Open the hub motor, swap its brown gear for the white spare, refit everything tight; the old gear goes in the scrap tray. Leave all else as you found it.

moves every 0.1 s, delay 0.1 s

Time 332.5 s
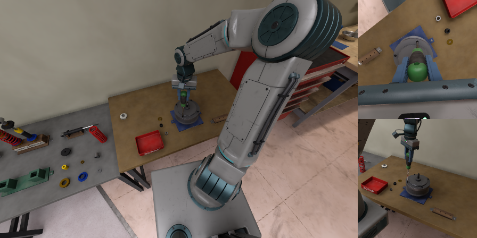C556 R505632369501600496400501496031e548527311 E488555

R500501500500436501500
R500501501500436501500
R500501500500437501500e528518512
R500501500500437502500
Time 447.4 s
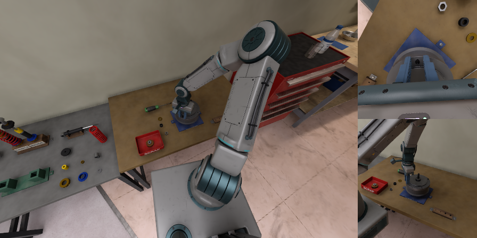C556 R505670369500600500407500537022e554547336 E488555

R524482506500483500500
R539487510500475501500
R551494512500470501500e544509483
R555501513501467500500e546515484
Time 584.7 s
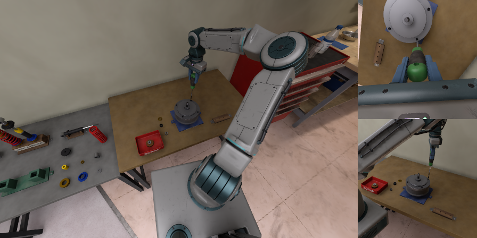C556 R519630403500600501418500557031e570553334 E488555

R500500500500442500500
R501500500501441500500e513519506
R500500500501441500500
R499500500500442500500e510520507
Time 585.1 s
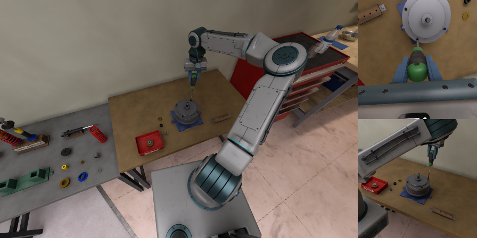C556 R519631403500600500403500478031e576561337 E488555

R500501500500442500500
R500503501500445501500e508520506
R500505500500465501500
R500506500500490500500
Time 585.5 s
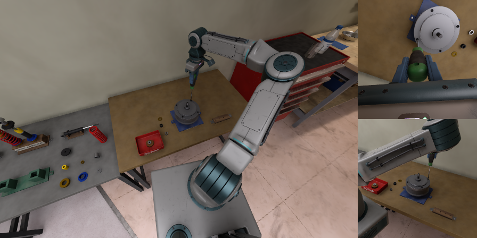C556 R519631404500600500450500413031e580569339 E488555

R500505499500522499500
R500505500500547499500e495488496
R500505500499561499500e493485495
R500505501499564500500e491483495
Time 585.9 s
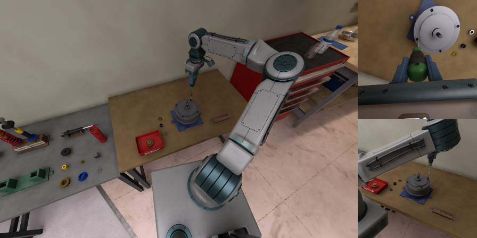C556 R519631404500600500434500425031e579567339 E488555

R501505500499564499500e489480494
R500505500500563499500e488480494
R500505500500563499500e487480494
R501505501499564499500e485481495
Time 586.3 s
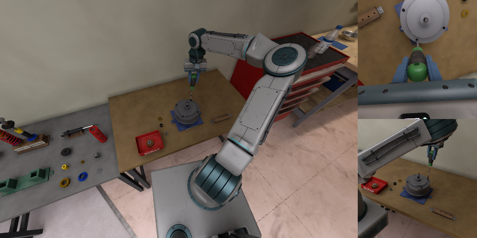C556 R519632404500600500400500504031e575560337 E488555

R501505501499564499500e483481495
R501505501499564499500e482481494
R501505500500564498500e481482494
R501505500500564498500e481483495
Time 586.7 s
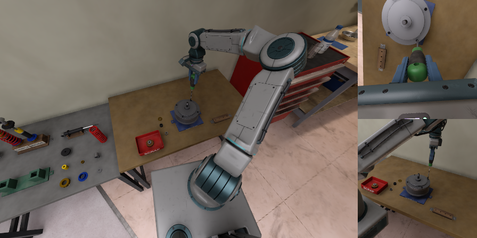C556 R519632404499600500440500580031e569552334 E488555

R501505500499564498500e480484496
R501505500499564499500e479485496
R501505500499563499500e478486496
R501506499499559498500e472484496
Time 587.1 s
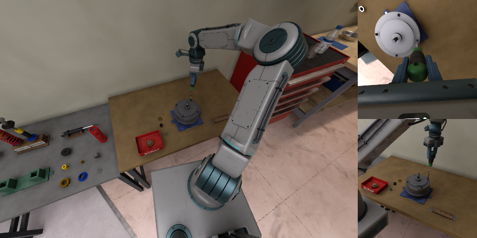C556 R519632404499600500525500597031e561545332 E488555

R501505500499539498500e477488497
R501505500499517499500e487495499
Re496500501
hold
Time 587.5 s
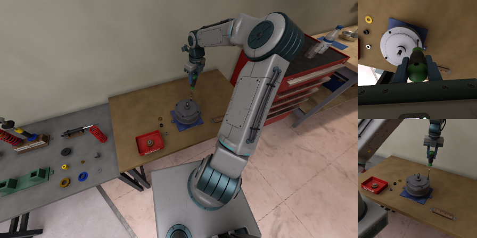C556 R519631404500600500572500569031e554540330 E488555

hold
R501499499e494496499
R502494500499498499500e490493496
R501491500500482499500e496496497
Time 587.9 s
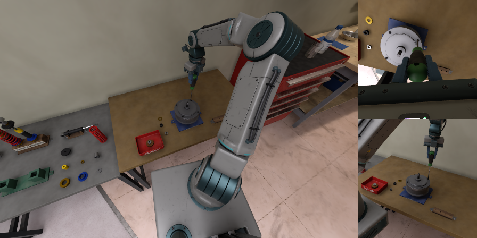C556 R519631403500600500573500569031e553540329 E488555

R499493500501464500500e507502499
R501497500501452500500e515506502
R501498501500446500500
R499498500500443501500
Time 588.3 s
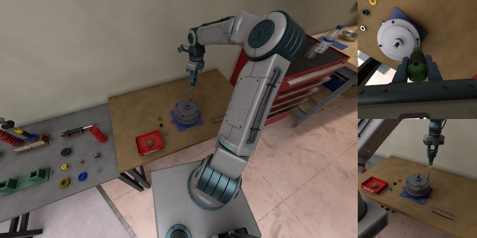C556 R519629403501600500537500593031e554540329 E488555

R499499500500442501500e519513505
R500499500500442501500
R500499500500442500500e519515505
R499498500501442500500
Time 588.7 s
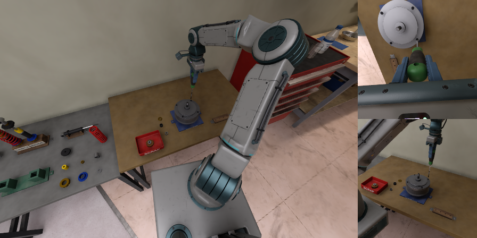C556 R519629403500600500457500590031e561545331 E488555

R499499500501442500500e517516506
R500499500500443500500
R499499501500443500500e515518507
R498499501500442501500
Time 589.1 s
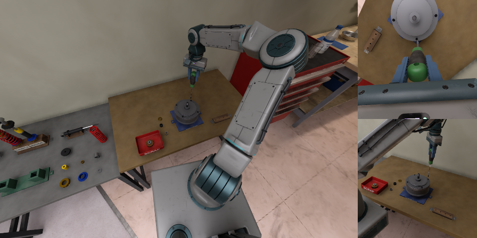C556 R519628403500600500404500529031e568551333 E488555

R499499500500442501500e514519507
R499499500501442500500
R499500501501442500500e511518507
R499500501501442500500
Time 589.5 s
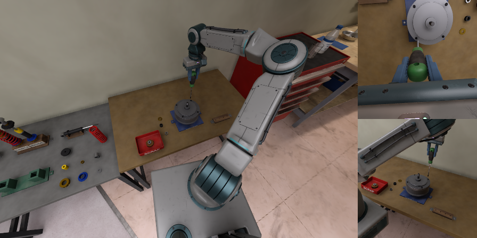C556 R518627404500600500414500449031e574558336 E488555

R499500501500443500500e509520507
R499500500500442500500
R499500500500442500500e507519507
R499500501501442501500
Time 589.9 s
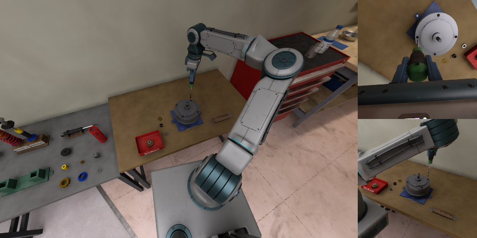C556 R518627404500600500479500402031e577566339 E488555

R499501501501442501500e506518507
R499501500501442500500
R499501500501444500500e504517506
R499502500501449500500
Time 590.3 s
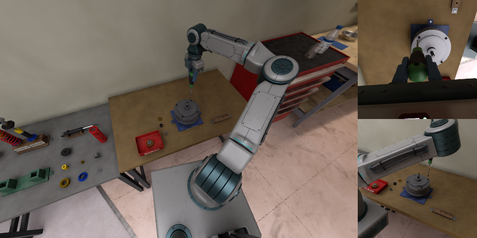C556 R518628404500600500558500419031e580573342 E488555

R499503500500458500500
R499502500500475500500
R500501500
hold
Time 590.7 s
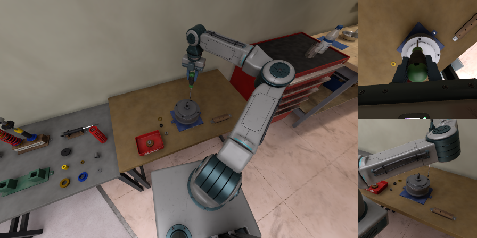C556 R517629404500600500593500464031e580578343 E488555

R501500500500500500500
hold
hold
R504500498500519500500e503499497
R507500497500538500500e505494494
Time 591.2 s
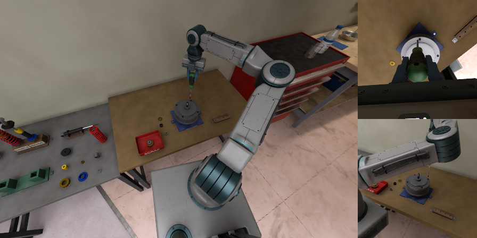C556 R518629405500600500594500465031e580578343 E488555

R506501497499546500500e503490493
R502503499499543500500e499490496
R500508500499528500500
R499509500500511500500
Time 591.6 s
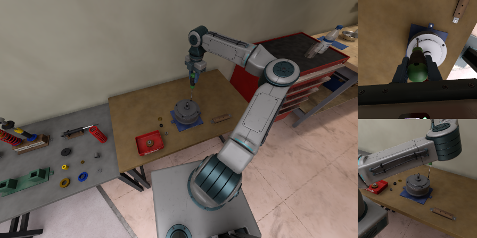C556 R520630404500600500560500420031e581575341 E488555

R500506499500502500500
hold
R500500500
hold
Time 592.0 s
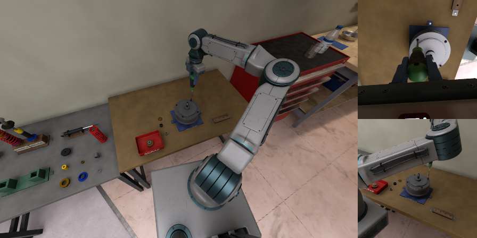C556 R519632404500600500552500414031e582575341 E488555

hold
R500501500
R500503500
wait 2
R500503500499522500500
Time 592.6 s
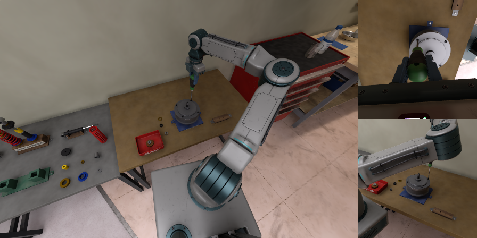C556 R519632404500600500552500414031e581575341 E488555

R500502500499544500500e497489496
R500502500499555500500
R500502500499555500500e495486495
R499502500499555500500
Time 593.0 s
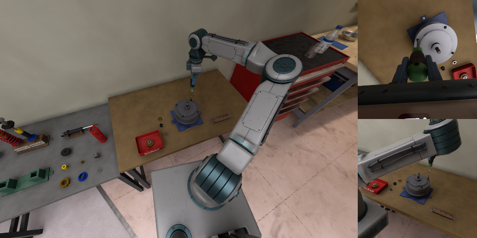C556 R519632404500600500496500400031e580571340 E488555

R499502500500556500500e493485496
R499502500500556500500
R499502500499555500500e492484495
R499502500499555500500
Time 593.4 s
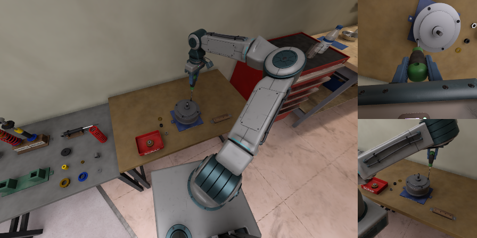C556 R519632404500600500426500433031e577564338 E488555

R499502500500555500500e490484495
R499502499500555500500
R499502500500552501500e489486495
R499502500500534501500
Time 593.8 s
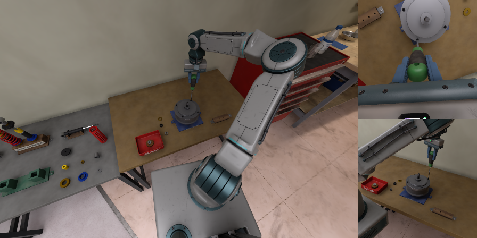C556 R519633403501600501400501505031e572557336 E488555

hold
hold
hold
R499502500500514501500
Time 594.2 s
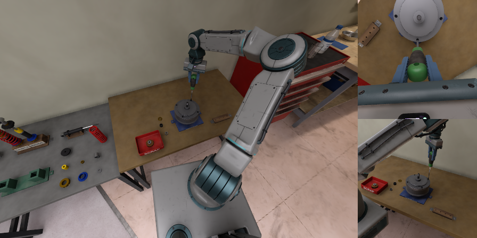C556 R519632403501600500403501525031e570554335 E488555

R499502500500529500500e493493498
R498502500500536500500
R499502500500534500500
R499502500500522501500
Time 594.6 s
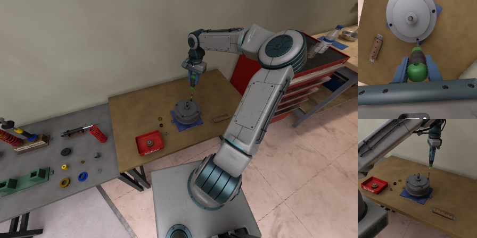C556 R519632403501600500420501560031e568551334 E488555

hold
hold
hold
R499502500500514501500e499498500
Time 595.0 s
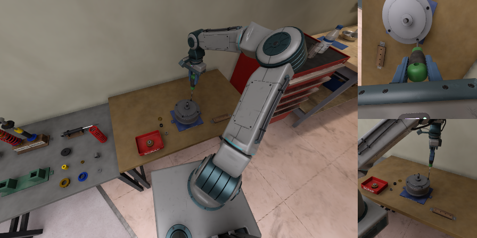C556 R519632403501600500429501570031e566549333 E488555

R499502500500529501500
R499502500500536500500
R498502500500533500500e491494498
R499502500500521500500
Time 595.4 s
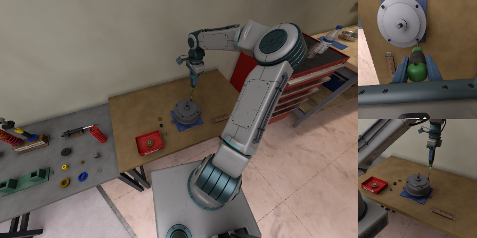C556 R519633403501600500461500592031e563547333 E488555

R500502500500509501500
hold
R499502500
R499502500500501500500
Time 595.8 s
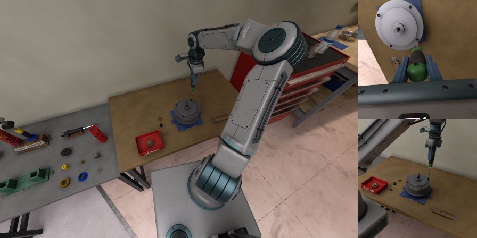C556 R519632403501600500474500597031e562546332 E488555

R499502500500514500500
R499502500500527501500
R499502500500534500500e490494498
R499502500500534500500
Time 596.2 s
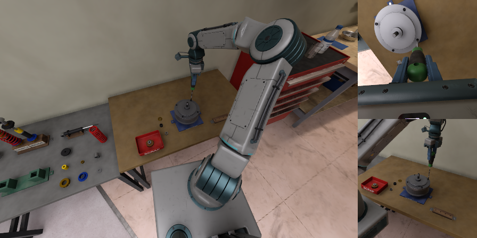C556 R519632403501600500499500600031e559544332 E488555

R499502500500522500500
hold
hold
R500502500500500501500
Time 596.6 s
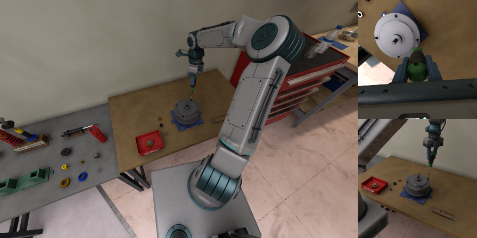C556 R519632403501600500525500597031e556542331 E488555

hold
R499502500500502500500
R499502500500514500500
R499502500500527500500
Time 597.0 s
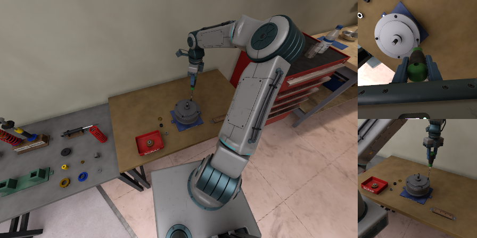C556 R519632403501600500528500596031e556542331 E488555

R500502500500534500500e492496499
R499502500500534500500
R500502500500522500500
hold
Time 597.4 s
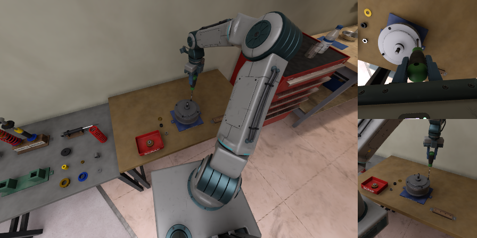C556 R519632403501600500568500573031e553540330 E488555

R500502500500501500500
hold
R500501500500496500500
R500497500500476500500
R500492500500455500500e514506501
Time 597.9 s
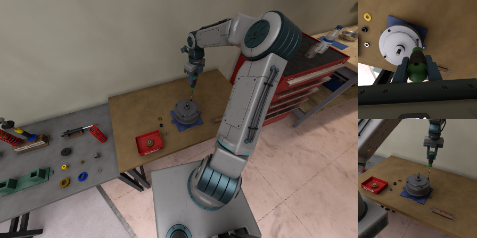C556 R519632403501600500569500572031e552540330 E488555

R501493500500444501500e519509502
R501498500500442501500e520511504
R500501500500441500500
R500500500501441500500e519514505
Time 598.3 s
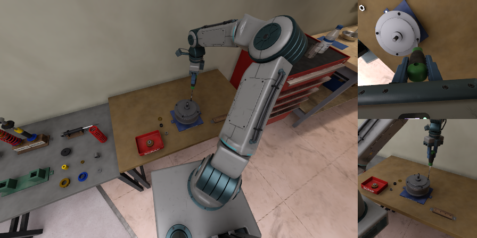C556 R519630403501600500504500600031e559543330 E488555

R501500500501442500500
R501500501500442501500e519516506
R500500501500442500500e518517507
R500500501500442500500
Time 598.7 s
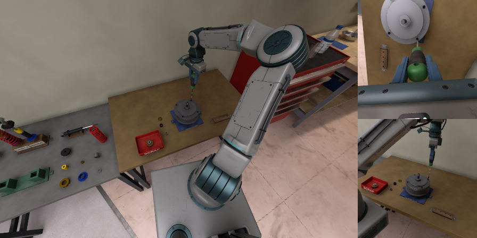C556 R519631403500600501429500570031e566549333 E488555

R500500500501442500500e516518505
R500500500501442500500
R500500500500441500500e515520506
R500500500500441500500
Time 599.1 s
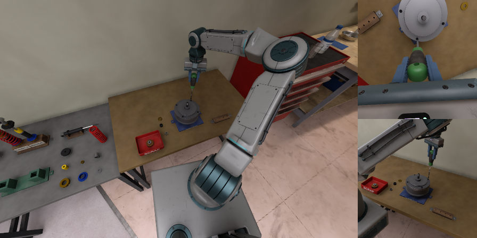C556 R519631404500600501400500494031e573556335 E488555

R500502500500442501500e512521507
R499503500501446501500
R500505500501465500500
R500506500500489499500
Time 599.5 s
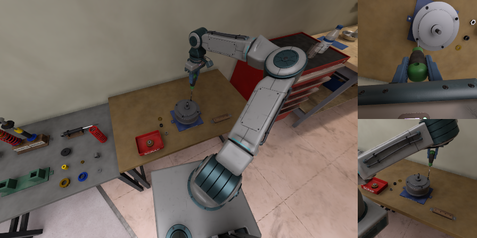C556 R519631404499600500436500423031e578564337 E488555

R499504500499516500500e499499501
R499503500500535500500e497493498
R500502500500545501500
R500502500500547500500
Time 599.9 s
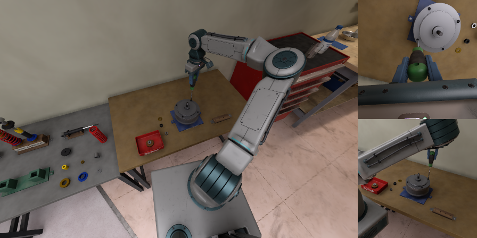C556 R519633404500600500427500431031e577564338 E488555

R499502500500547500500e491486495
R499502500500544500500
R499502500500528500500
R500502500500512501500
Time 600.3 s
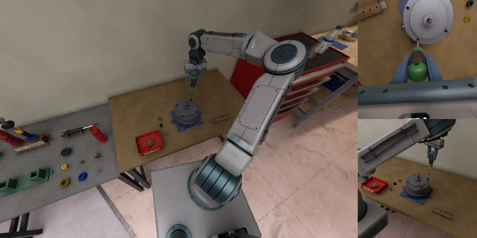C556 R520632404500600501401501489031e573558336 E488555

hold
hold
R499502500500521500500e496495499
R499502500500543500500
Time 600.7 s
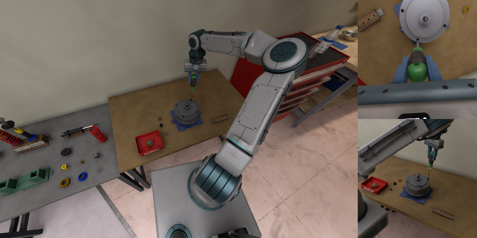C556 R520632403500600501400500500031e573556335 E488555

R499502500500554500500e486484495
R499502500500552500500
R499502500500534500500
R499502500500515500500
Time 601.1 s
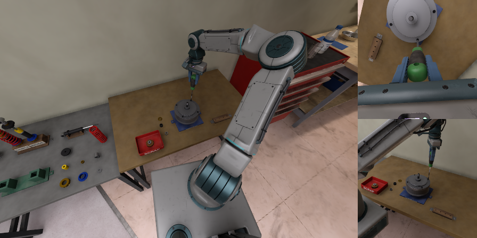C556 R519633403501600500420500560031e567551334 E488555

hold
R500502501
R500502501500504501500
R500502500500522501500e497497499
